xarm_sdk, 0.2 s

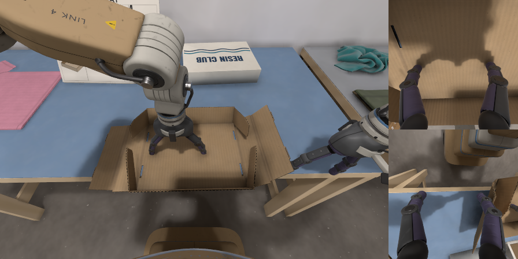R 282 -284 861, 0 18 -98, -3 98 18, 106, tips 0 -65 149, 0 58 151. L 358 47 815, 1 0 -100, 2 -100 0, 126, tips 0 75 146, 0 -74 147. Base. Head 0 52. Camera 109 -2 1236, 62 0 -79, 0 -100 0
right.set_servo_cartesian([281.9, -284.1, 861.4, 169.4, 0.3, -178.4])
right.set_gripper_position(715)
right.move_thumb(0.0, -64.6, 149.3)
right.move_index(0.0, 58.1, 151.2)
left.set_servo_cartesian([358.4, 47.1, 815.3, -179.8, -0.4, 1.0])
left.set_gripper_position(850)
left.move_thumb(0.0, 75.1, 146.0)
left.move_index(0.0, -73.7, 146.6)
base.move(0.0, 0.0, 0.0)
head.move(0.1, 51.9)

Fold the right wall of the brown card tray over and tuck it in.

right.set_servo_cartesian([282.8, -275.4, 867.9, 171.0, 0.2, -178.7])
right.set_gripper_position(360)
right.move_thumb(0.0, -40.6, 150.8)
right.move_index(0.0, 22.6, 150.1)
left.set_servo_cartesian([358.3, 47.1, 807.1, -179.8, -0.4, 0.9])
left.set_gripper_position(792)
left.move_thumb(0.0, 69.3, 148.2)
left.move_index(0.0, -60.9, 150.7)
base.move(-0.2, 0.0, 0.0)
